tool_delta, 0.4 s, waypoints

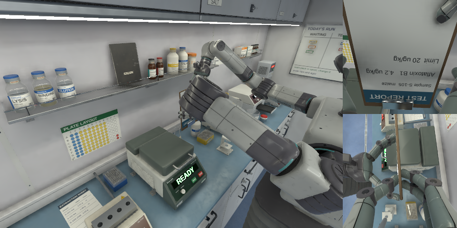R 138 320 885, -32 86 -39, -71 5 71, 0, tips 0 -8 145, 12 7 146, -12 7 146. L 109 408 843, -72 8 69, 68 -4 73, 126, tips 0 97 130, 12 -95 133, -12 -96 133. Camera 811, 1 47 88, 100 -1 0

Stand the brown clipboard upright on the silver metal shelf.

R500499499501501501500t500523487i500482491m500483492 L500501514500500500500t500500500i500499499m500499499
